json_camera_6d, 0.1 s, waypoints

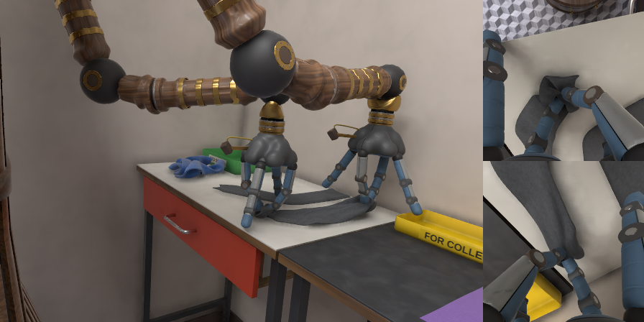R 315 88 934, -12 98 16, 74 -2 68, 0, tips 0 -9 180, 124 0 174, 0 10 180, -124 0 174. L 54 111 893, -8 98 19, -93 -14 34, 0, tips 0 8 178, 125 0 173, 0 -11 178, -130 0 170. Base. Camera 1096, 8 -98 -19
{"right": {"position": [0.315, 0.088, 0.934], "rotation": [-0.666, -0.198, 0.719, 0.737, -0.023, 0.676], "gripper": 0.000, "thumb": [0.000, -0.009, 0.180], "index": [0.124, 0.000, 0.174], "middle": [0.000, 0.010, 0.180], "ring": [-0.124, 0.000, 0.174]}, "left": {"position": [0.054, 0.111, 0.893], "rotation": [-0.355, 0.153, -0.922, -0.932, -0.140, 0.335], "gripper": 0.000, "thumb": [0.000, 0.008, 0.178], "index": [0.125, 0.000, 0.173], "middle": [0.000, -0.011, 0.178], "ring": [-0.130, 0.000, 0.170]}, "base": [0.000, 0.000, 0.000]}

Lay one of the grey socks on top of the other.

{"right": {"position": [0.316, 0.077, 0.935], "rotation": [-0.660, -0.195, 0.726, 0.743, -0.020, 0.669], "gripper": 0.000, "thumb": [0.000, 0.017, 0.163], "index": [0.129, 0.000, 0.170], "middle": [0.000, -0.025, 0.153], "ring": [-0.129, 0.000, 0.170]}, "left": {"position": [0.052, 0.099, 0.895], "rotation": [-0.354, 0.149, -0.923, -0.932, -0.141, 0.335], "gripper": 0.000, "thumb": [0.000, -0.014, 0.163], "index": [0.130, 0.000, 0.171], "middle": [0.000, 0.023, 0.154], "ring": [-0.125, 0.000, 0.173]}, "base": [0.000, 0.000, 0.000]}
